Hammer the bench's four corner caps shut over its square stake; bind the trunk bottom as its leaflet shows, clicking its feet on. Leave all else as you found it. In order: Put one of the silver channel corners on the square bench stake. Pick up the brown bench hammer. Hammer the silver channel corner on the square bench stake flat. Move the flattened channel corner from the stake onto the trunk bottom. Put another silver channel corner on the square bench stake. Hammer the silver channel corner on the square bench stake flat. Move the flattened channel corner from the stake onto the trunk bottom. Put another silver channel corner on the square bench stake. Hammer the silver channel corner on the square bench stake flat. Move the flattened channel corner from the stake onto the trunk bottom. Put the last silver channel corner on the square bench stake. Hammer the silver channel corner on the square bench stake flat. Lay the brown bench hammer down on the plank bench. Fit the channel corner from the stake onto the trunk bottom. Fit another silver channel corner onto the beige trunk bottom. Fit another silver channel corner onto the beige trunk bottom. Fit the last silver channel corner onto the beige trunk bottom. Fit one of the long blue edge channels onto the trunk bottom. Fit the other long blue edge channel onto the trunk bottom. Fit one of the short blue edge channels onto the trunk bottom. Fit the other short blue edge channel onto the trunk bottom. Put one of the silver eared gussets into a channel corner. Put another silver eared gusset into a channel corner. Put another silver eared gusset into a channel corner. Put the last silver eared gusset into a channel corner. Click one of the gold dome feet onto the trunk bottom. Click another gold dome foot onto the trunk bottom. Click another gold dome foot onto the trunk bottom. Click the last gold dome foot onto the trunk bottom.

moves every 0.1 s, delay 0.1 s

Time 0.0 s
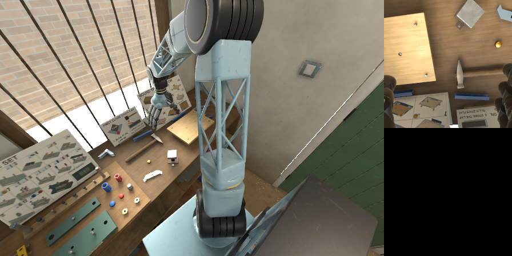C545 R459644418499600500423500436152t500408676i530590678m500590678r470590678e515513337 E461545

hold
Ri500503499r500503499
Ri500513494r500513494
Ri500520490r500520490
Ri500528483r500528483
Ri500521485r500521485
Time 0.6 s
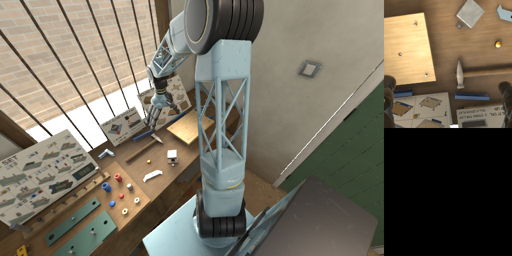C545 R459644418499600500423500436152t500408676i530606671m500590678r470606671e515513337 E461545

Ri500511491r500511491
Ri500505496r500505496
Ri500503497r500503497
Ri500507494r500507494
R500495501500503500500t500504500m500497500
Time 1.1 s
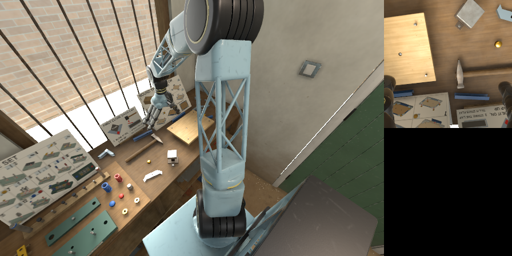C545 R459644418499600500423500436152t500407676i530619662m500590678r470619662e515513337 E461545

R500488503500507500500t500507500m500493500
R501487508500516500500t500510500m500490500
R502492514500526500500t500510499m500490499
R502497519500532500500t500509499m500490499
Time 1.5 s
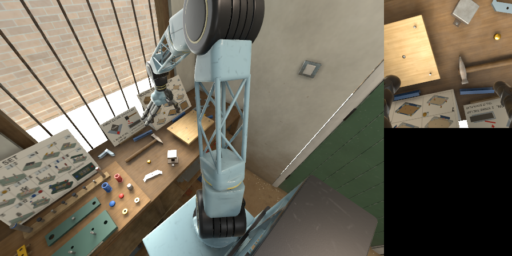C545 R460640421499600500411500454138t500418676i530625657m500579678r470625657e514512337 E461545

R502498520500535500500t500508500m500490500
R502498518500537499500t500507500m500490500
R502499517500537499500t500506500m500489500
R502500517501536500500t500507500m500489500
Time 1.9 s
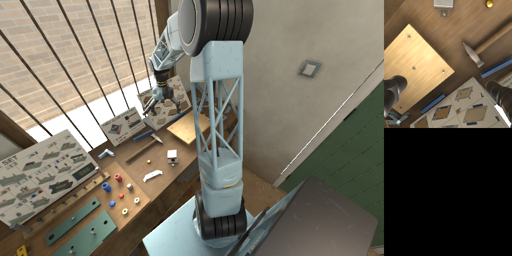C545 R460639428500600500400500499119t500426676i530625657m500568678r470625657e511514340 E461545

R502500516501536500500t500507500m500489500
R502499515501537500500t500508499m500495500
R502500515500537500500t500509500m500496500
R501500514500536500500t500509500
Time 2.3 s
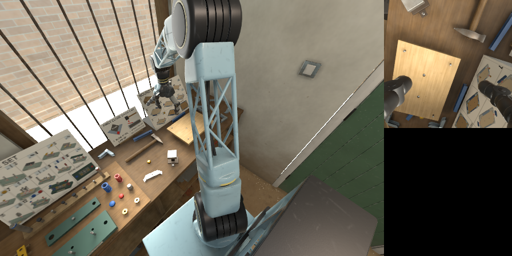C545 R461639435500600501413500550100t500434676i530625657m500557678r470625657e508516343 E461545

R501500514500536500500t500498500m500497500
R501499514501537499500t500505500i500498502m500485499r500498502
R502500513501537499500t500499500i500499500m500499500r500499500
R502500514500536500500t500504499
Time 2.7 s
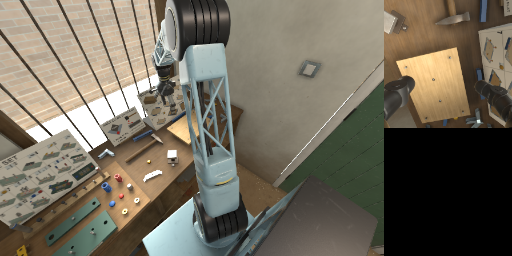C545 R461639441501600500451500587088t500438676i530624658m500549678r470624658e503518345 E461545

R502500514500536500500t500504500m500501500
R501500514501537500500i500503497m500503500r500503497
R501500512501537500500i500503497r500503497
R501500513501536500500i500503497r500503497
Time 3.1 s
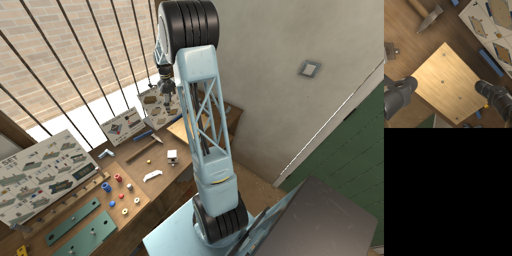C545 R462639447500600500508500600089t500442676i530619662m500553678r470619662e498521349 E461545

R503500514500536500500
R501501514500537500500i500503497r500503497
R502502513500537500500i500503497r500503497
R501502513501536500500e491507507
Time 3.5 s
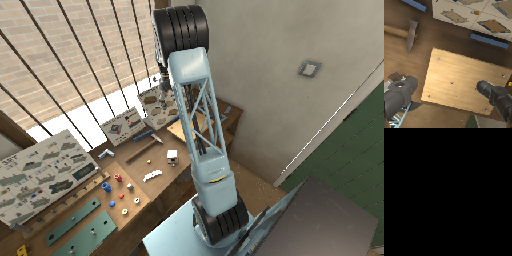C545 R463639452500600499558501582089t500442676i530616664m500555678r470616664e493524351 E461545

R502503513501536499500i500505496r500505496e491507507
R501504513501537499500i500506495r500506495
R501504513501537500500
R501506513501536500500i500505496r500505496
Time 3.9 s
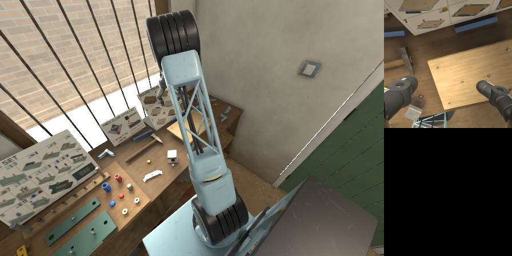C545 R463641457500600500588500547089t500442676i530618663m500555678r470618663e490526354 E461545

R502507513500536500500i500505496r500505496
R501509511500537500500i500505496r500505496
R501509511501537500500i500503497r500503497
R502510511501536500500
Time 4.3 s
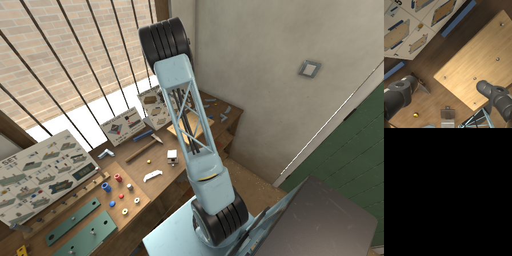C545 R464644462500600499600500495089t500442676i530623659m500555678r470623659e484531357 E461545

R501512511501536500500
R501514510500537500500
R501516508500537500500
R501517507500536499500
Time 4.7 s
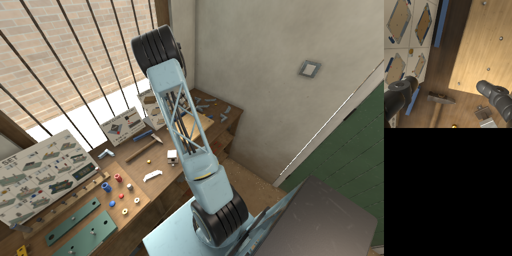C545 R464649467499600500584500445089t500442676i530624657m500555678r470624657e478536360 E461545

R501518507501535499500
R500519506501529499500
R501521505501521500500
R501525504500511500500
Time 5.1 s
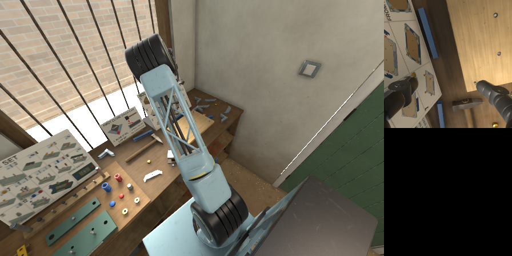C545 R464657469500600500550500414089t500442676i530624657m500555678r470624657e471542363 E461545

R501529503500504500500
R500530501
R500528500
R500519500
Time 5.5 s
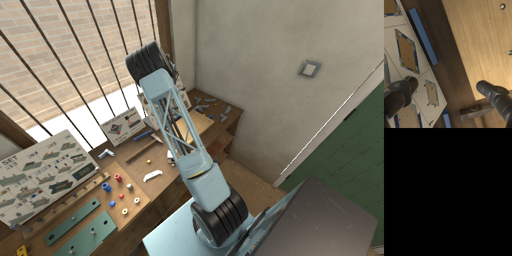C545 R464670470500600500545500411089t500442676i530624657m500555678r470624657e468548368 E461545

R500509500
hold
hold
hold
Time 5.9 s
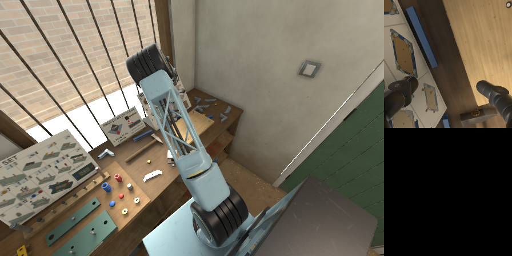C545 R464672471500600500545500411089t500442676i530624657m500555678r470624657e468549369 E461545

B497500505
B491500519
R499499498 B483499537
B476499551
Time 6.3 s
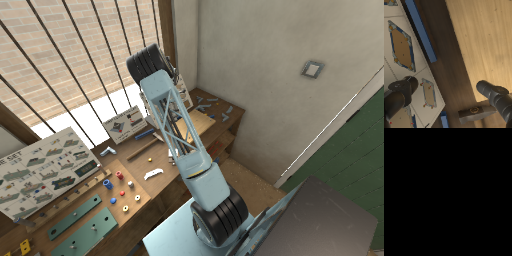C545 R464672470500600500545500411089t500442676i530624657m500555678r470624657e469549370 E461545

R498499498 B472499559
R500499500 B471498560
B474499556
B480499542
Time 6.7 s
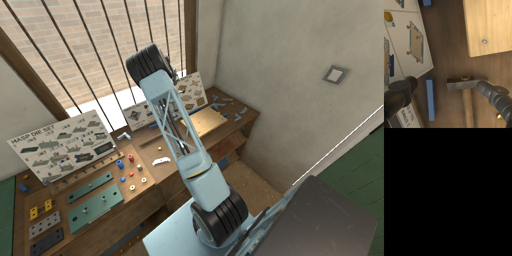C545 R464672470500600500545500411089t500442676i530624657m500555678r470624657e469549371 E461545

B488500524
R502501501 B495500512
R503501501 B499500516
R501500501 B500500531
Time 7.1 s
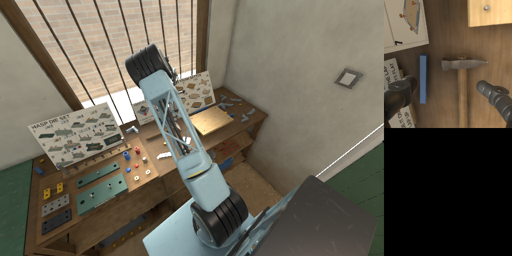C545 R464672470500600500545500411089t500442676i530624657m500555678r470624657e468549368 E461545

R497499499 B500500547
B500500558
R499500499 B501500565
R499500499 B501500566
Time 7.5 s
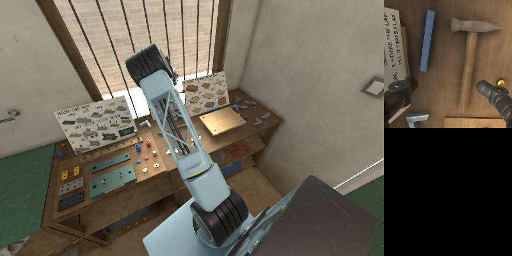C545 R464672470500600500545500411089t500442676i530624657m500555678r470624657e470549370 E461545

B500500561
B500500552
R502500501 B500500539
B500500523
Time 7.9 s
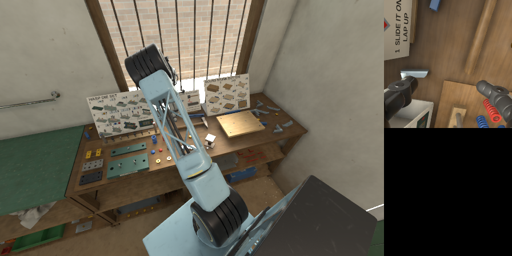C545 R464672470500600500545500411089t500442676i530624657m500555678r470624657e468549368 E461545

R502500501
R503499500
hold
hold
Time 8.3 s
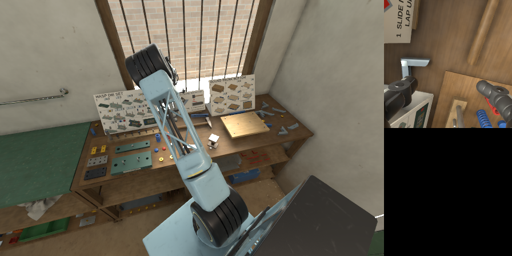C545 R464672470500600500545500411089t500442676i530624657m500555678r470624657e468549368 E461545

hold
E491499
E468496
E439492
E418489
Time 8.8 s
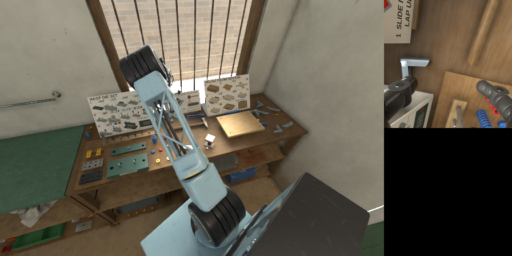C544 R441672465500600500553500415089t500442676i530624657m500555678r470624657e455549364 E456545

E419489
E442492
hold
hold
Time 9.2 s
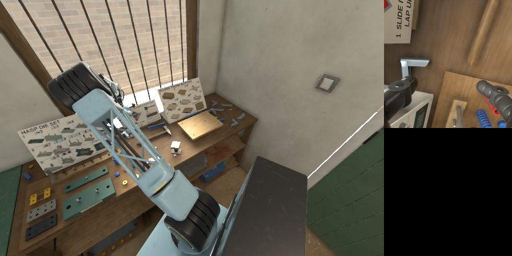C542 R381673440500600500574500433089t500442676i530624657m500555678r470624657e421550346 E440543

hold
hold
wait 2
R506492501
R515485504
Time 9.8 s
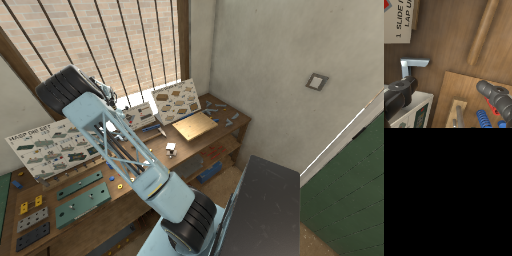C542 R377672437500600500576500434089t500442676i530624657m500555678r470624657e419549344 E439542

R533485510500501500500
R548492516500502500500
R558498519500502500500
R561498519500502500500
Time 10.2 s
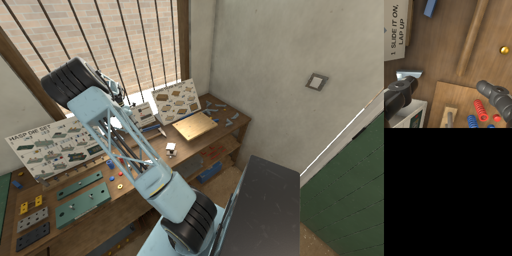C542 R394668443500600500574500433089t500442676i530624657m500555678r470624657e426544346 E439542

R562499519500502500500
R562500520500503500500
R562500519
R562500519500503499500
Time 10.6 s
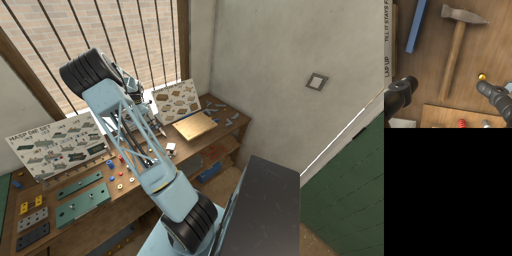C542 R417668450499600500572501431089t500442676i530624657m500555678r470624657e434541351 E439542

R562499519500503499500
R562499520500503500500
R562499520500503500500
R563500519500503500500
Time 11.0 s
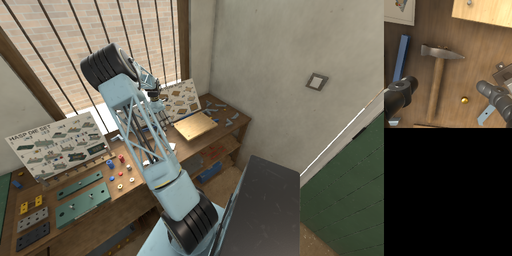C542 R445668460500600500569500428089t500442676i530624657m500555678r470624657e446540360 E439542

R562500519500503499500
R562500519500504499500
R561500519500504500500
R562500519500503500500
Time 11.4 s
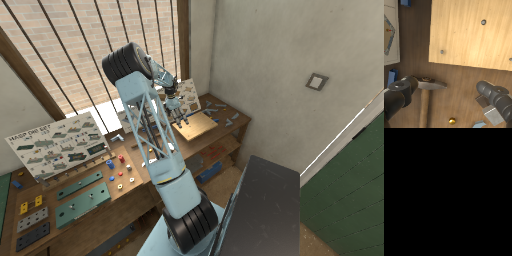C542 R471668468500600500565500424089t500442676i530624657m500555678r470624657e456542369 E439542

R562500519500503500500
R562500519500503500500
R562500519500504500500
R562500519501504500500
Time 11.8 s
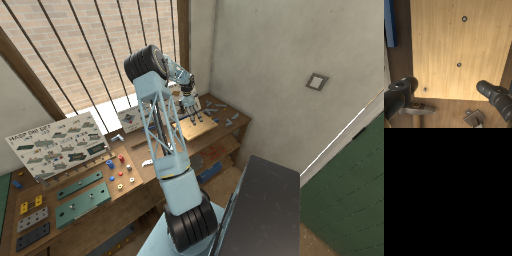C542 R493668476500600499563500422089t500442676i530624657m500555678r470624657e464545376 E439542

R561500520501503500500
R562500519501503499500
R562500519500503499500
R561500519500503500500
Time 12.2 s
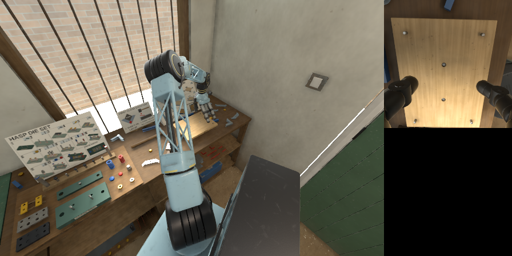C542 R519668484500600500559500419089t500442676i530624657m500555678r470624657e477551386 E439542

R562500520501503500500
R562500519501503500500
R561500519501503500500
R562500519501503500500
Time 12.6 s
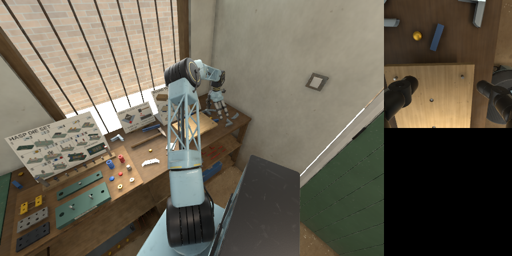C542 R544668492500600499555500417089t500442676i530624657m500555678r470624657e492560395 E439542

R562501519501503500500
R562502519
R561508519501502500500
R557516518501502500500
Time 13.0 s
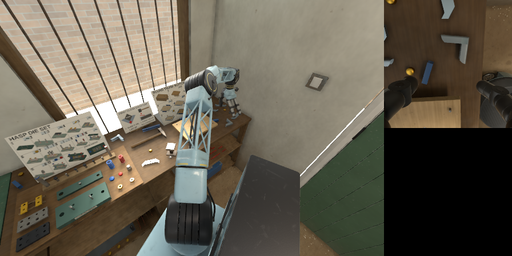C542 R569668501500600499553500415089t500442676i530624657m500555678r470624657e511574402 E439542

R544530514501502500500
R529539510
R513538505
R504529502
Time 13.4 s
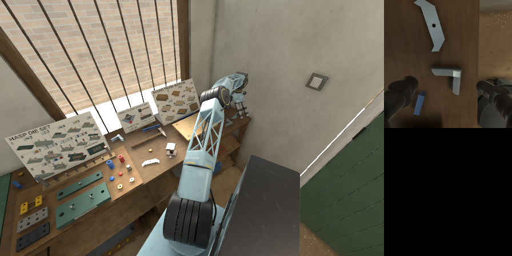C542 R586681506499600499551500414089t500442676i530624657m500555678r470624657e529594407 E439542

R500514500
hold
R500499500
R499499500
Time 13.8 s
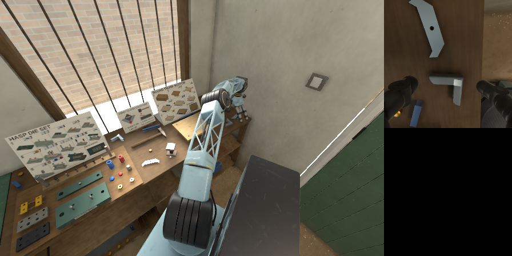C542 R586687506500600500551500414089t500442676i530624657m500555678r470624657e530597407 E439542

R499500500
hold
R498505499
R495515498
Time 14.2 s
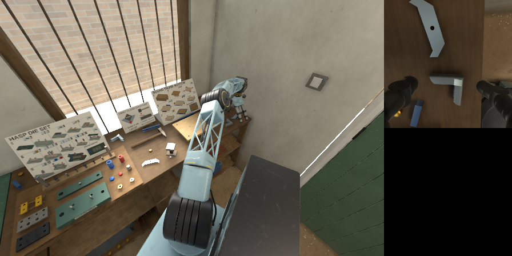C542 R586687506500600500551500414089t500442676i530624657m500555678r470624657e530597408 E439542

R492524497
R491528496
R492525496
R494521498
